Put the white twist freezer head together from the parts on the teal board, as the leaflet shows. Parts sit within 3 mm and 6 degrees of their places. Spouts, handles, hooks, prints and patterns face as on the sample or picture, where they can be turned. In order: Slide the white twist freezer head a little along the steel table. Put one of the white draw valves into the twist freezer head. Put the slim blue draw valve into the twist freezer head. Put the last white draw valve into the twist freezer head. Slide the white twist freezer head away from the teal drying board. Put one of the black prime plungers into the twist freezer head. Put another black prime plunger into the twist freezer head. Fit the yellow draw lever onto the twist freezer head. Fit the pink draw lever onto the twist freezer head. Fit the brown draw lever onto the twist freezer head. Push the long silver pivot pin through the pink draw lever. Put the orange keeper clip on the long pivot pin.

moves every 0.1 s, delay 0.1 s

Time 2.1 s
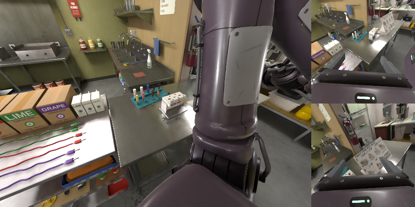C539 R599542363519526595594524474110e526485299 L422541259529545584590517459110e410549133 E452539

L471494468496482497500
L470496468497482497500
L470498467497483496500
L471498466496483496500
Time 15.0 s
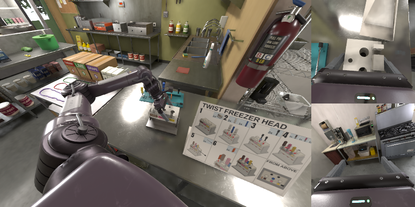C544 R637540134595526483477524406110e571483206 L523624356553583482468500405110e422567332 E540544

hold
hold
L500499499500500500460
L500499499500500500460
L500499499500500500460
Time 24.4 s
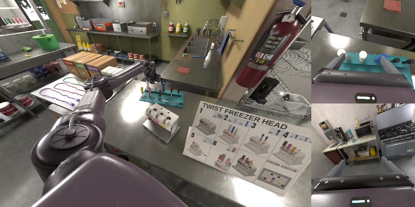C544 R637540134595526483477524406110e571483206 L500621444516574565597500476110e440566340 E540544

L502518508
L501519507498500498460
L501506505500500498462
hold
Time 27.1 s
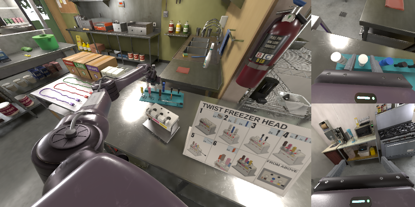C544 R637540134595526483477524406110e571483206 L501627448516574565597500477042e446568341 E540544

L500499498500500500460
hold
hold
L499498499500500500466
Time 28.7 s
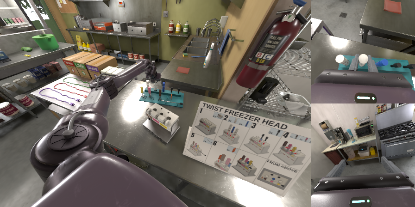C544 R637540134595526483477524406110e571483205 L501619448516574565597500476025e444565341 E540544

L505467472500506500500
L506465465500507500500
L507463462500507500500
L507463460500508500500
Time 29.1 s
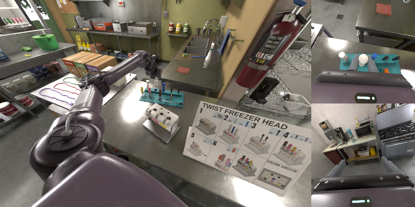C544 R637540134595526483477524406110e571483205 L503605437521574564595500469025e435561339 E540544

L508466456499509500500
L509471453499509500500
L510479450499510500500
L511487446499512501500
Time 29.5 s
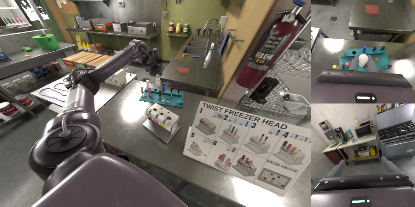C544 R637540134595526483477524406110e571483206 L507590416530574560590500456025e425557335 E540544

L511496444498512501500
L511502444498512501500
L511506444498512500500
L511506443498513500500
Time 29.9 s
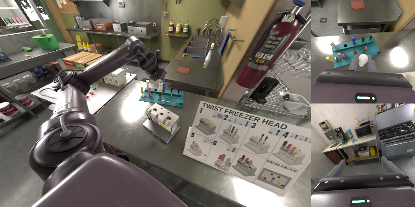C544 R637540134595526483477524406110e571483206 L511588396537575554582501442025e419556332 E540544

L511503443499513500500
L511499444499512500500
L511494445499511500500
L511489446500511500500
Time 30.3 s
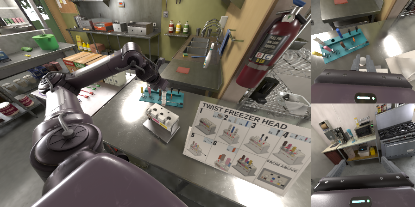C544 R637540134595526483477524406110e571483206 L515589372546576546570500429007e413554328 E540544

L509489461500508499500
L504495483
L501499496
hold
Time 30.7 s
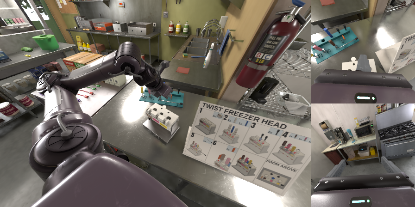C544 R637540134595526483477524406110e571483207 L518586356551576541562500421000e413554328 E540544

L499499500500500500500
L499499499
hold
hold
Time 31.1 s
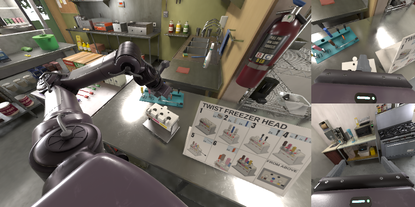C544 R637540134595526483477524406110e571483206 L518586356551576540562500421000e413554328 E540544

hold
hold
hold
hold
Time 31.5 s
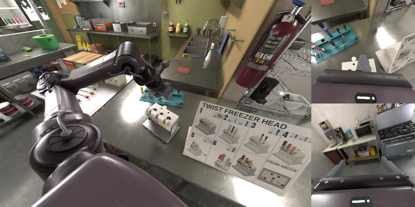C544 R637540134595526483477524406110e571483206 L518586356551576540562500421000e413554328 E540544

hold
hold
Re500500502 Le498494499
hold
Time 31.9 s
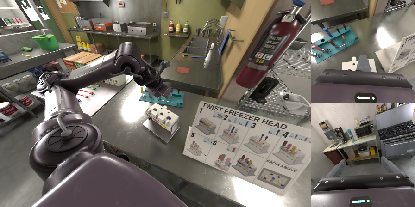C544 R637540134595526483477524406110e571483206 L518586356551576540562500421000e413552328 E540544

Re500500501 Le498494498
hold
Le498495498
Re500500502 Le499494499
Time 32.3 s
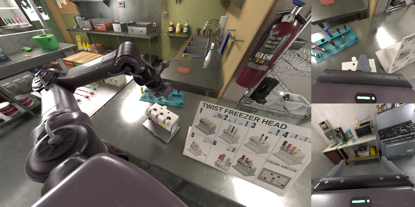C544 R637540134595526483477524406110e571483206 L519586356552576541562500421000e412551327 E540544

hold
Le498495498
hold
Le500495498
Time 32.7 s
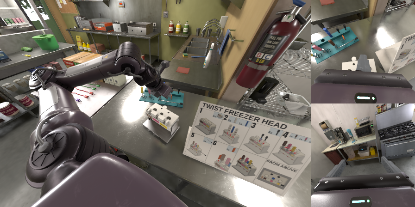C544 R637540134595526483477524406110e571483206 L518586356551576540562500421000e411549327 E540544

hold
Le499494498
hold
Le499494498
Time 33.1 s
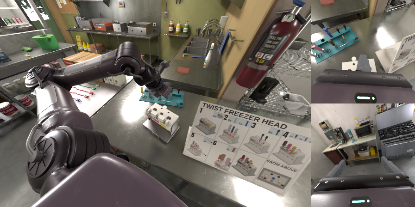C544 R637540134595526483477524406110e571483206 L518586356551576540562500421000e411547326 E540544

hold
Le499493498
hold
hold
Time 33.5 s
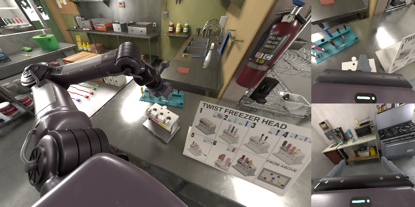C544 R637540134595526483477524406110e571483206 L518586356551576540562500421000e410544325 E540544

hold
hold
L499502500499499501540
L498504502497498503540
L497507504496498505540
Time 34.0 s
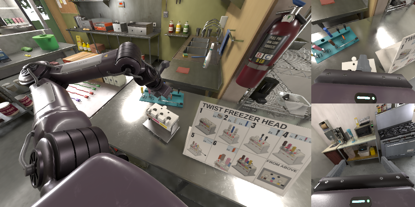C544 R637540134595526483477524406110e571483206 L518586356551576540562500422000e411544325 E540544

L497510505495497506540
L496514506493496507533
L495518508491495509500
L495523509490495510500
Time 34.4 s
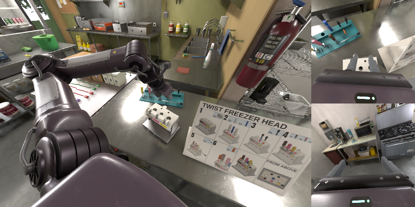C544 R637540134595526483477524406110e571483206 L517591359542583536566499425040e415539328 E540544

L495525509490494511500
L494522509490494511500e528483511
L494518509490494510500e528484509
L495515509491495509500
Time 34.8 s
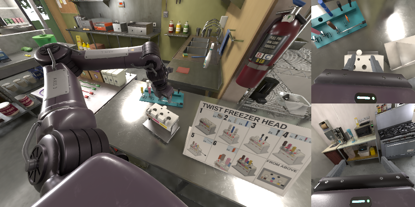C544 R637540134595526483477524406110e571483206 L515603364523595523573499432045e429530334 E540544

L497515507493496508500
L498518504496498505500
L499520502
L500516501500500500500
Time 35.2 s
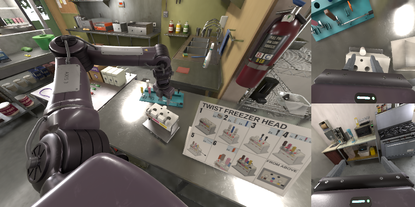C544 R637540134595526483477524406110e570483206 L514609367512598515576500435045e435529336 E540544

L500510500
L500505499
L499501499
hold
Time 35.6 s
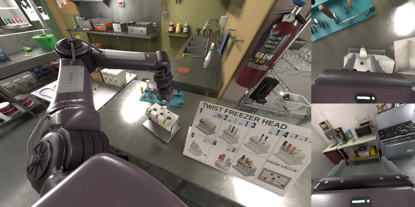C544 R637540134595526483477524406110e571483206 L514615367512598515576500435045e436531337 E540544

hold
L500505500500500500497
L501512501
L502518502
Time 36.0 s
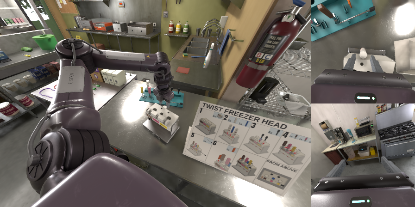C544 R637540134595526483477524406110e571483206 L514616367512598515576500435045e436531337 E540544

L503520502
L502517501
L501512500e503511504
L500505500e500507502
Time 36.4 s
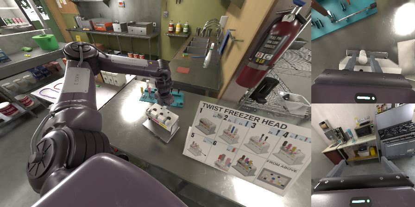C544 R637540134595526483477524406110e570483206 L515624368512598515576500435042e439533339 E540544

Le501502501
L499499499
hold
hold
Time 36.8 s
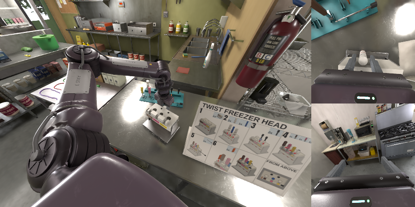C544 R637540134595526483477524406110e571483206 L515625369512598515576500435042e439536339 E540544

hold
L500499499
hold
L500499500
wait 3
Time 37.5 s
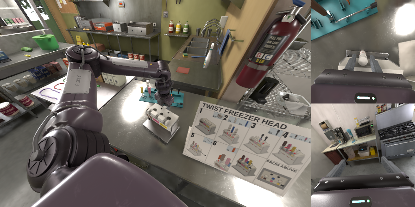C544 R637540134595526483477524406110e571483206 L516625369512598515576500435042e439536339 E540544

L500499499500499500460
L500499499500499500460
L499499499500500500460
hold
L499500499500500500469
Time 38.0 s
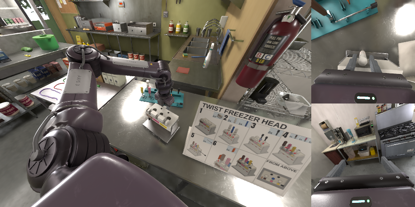C544 R637540134595526483477524406110e571483206 L516625369512598515577500436025e439536339 E540544

hold
hold
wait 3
L500494500
L500486500
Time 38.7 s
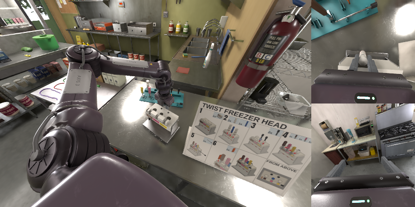C544 R637540134595526483477524406110e571483206 L516625369512598515577500436025e439536339 E540544

L501478500
L501472500
L500465500
L500460500
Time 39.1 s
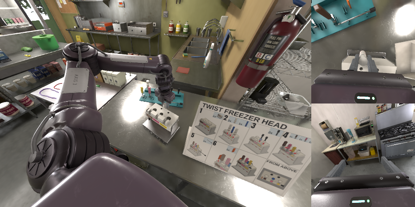C544 R637540134595526483477524406110e571483206 L516617369512598515577500436025e439533338 E540544

L500460500e501484495
L500461500e503479493
L500467500e503480493
L500473499e503484494
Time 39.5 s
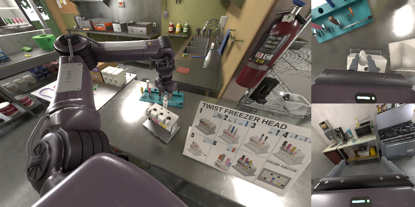C544 R637540134595526483477524406110e571483206 L516600370512598515577500436025e438526336 E540544

L500481499e503489496
L499487500e503492497
L499493500e502495498
Le501498499
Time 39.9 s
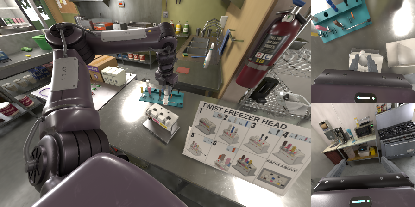C544 R637540134595526483477524406110e571483206 L517591370512598515577500436025e439521334 E540544

hold
hold
hold
Le502492497
Le503485493
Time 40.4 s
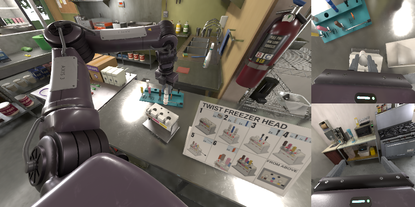C544 R637540134595526483477524406110e570483206 L517590370512598515577500436025e439520334 E540544

Le503482491
Le504483491
Le505483490
Le504487493
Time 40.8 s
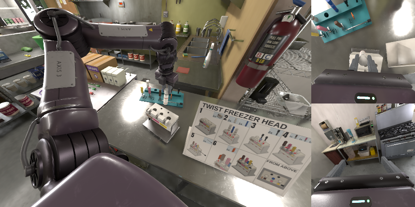C544 R637540134595526483477524406110e571483206 L517591370512598515577500436025e441512329 E540544

hold
hold
hold
hold
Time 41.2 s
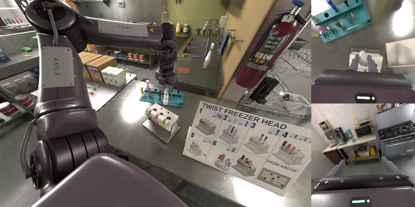C544 R637540134595526483477524406110e571483206 L517591370512598515577500436025e441510328 E540544

L500497493500501500500
L500495486500502500500e496506502
L501492479500504500500
L502492474500506500500
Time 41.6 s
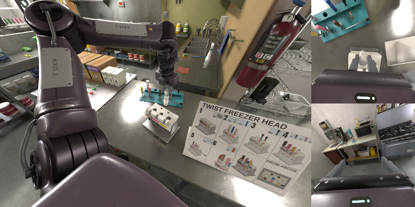C544 R637540134595526483477524406110e570483206 L517589366512598514575500434025e440511328 E540544

L503493470500510500500
L504495467500513500500
L504491468499513500500
L503487471499511500500
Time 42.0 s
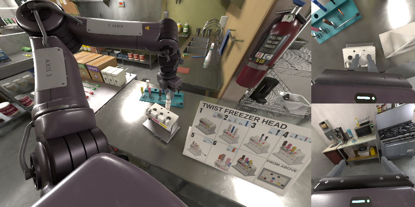C544 R637540134595526483477524406110e571483206 L519587353514598513564501423025e437511327 E540544

L502492476500509500500
L501500482500506499500
L500506490500503499500
L499508497
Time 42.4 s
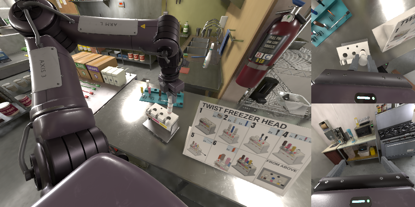C544 R637540134595526483477524406110e571483206 L520585344516598511554500416025e435510326 E540544

L499505499
hold
hold
L499499499
